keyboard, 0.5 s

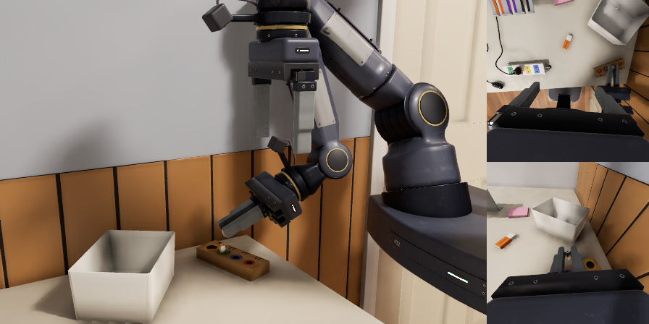R -28 290 752, -83 45 -32, -42 -15 89, 12. L 47 100 586, 0 100 0, -36 0 93, 110. Camera 374, 0 23 97, 100 0 0

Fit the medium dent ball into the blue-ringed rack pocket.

R> d11 f12 w3 i2 e19 j4 x12 L> s1
